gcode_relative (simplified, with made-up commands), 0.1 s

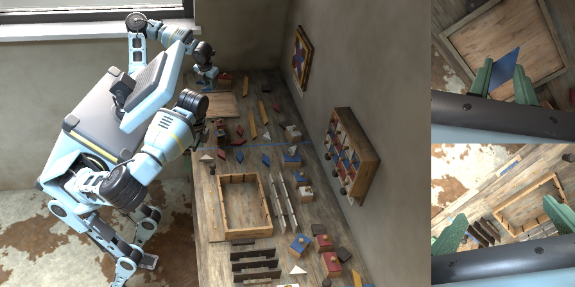R 418 -108 313, 0 0 -100, 0 100 0, 110. L 274 555 122, 10 24 -97, 93 -36 0, 30. Base. Camera 719 -977 1211, -19 71 -68, 96 27 2

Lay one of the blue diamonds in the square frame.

T2 G91 G1 X-0.5 Y-3.6 Z-18.4 A0.9 B-0.2 C-0.7 S21.6
